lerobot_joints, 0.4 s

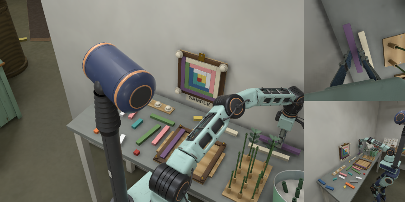R joints -5 69 -42 49 40 73 54, 691 -131 55, 0 -1 -100, -99 -17 0, 22. Torso joints 379. Base. Camera -451 -405 1205, 54 53 -65, 68 -73 -3
{"j1.pos": -4.9, "j2.pos": 68.7, "j3.pos": -41.6, "j4.pos": 48.9, "j5.pos": 39.5, "j6.pos": 73.2, "j7.pos": 53.9, "grip.pos": 16, "t1.pos": 379.1, "forward.pos": 0.0, "left.pos": 0.0, "turn_left.pos": 0.0}

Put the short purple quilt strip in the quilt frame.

{"j1.pos": -18.5, "j2.pos": 58.2, "j3.pos": -44.7, "j4.pos": 66.9, "j5.pos": 38.9, "j6.pos": 69.6, "j7.pos": 55.4, "grip.pos": 10, "t1.pos": 379.0, "forward.pos": 0.0, "left.pos": 0.1, "turn_left.pos": 0.0}
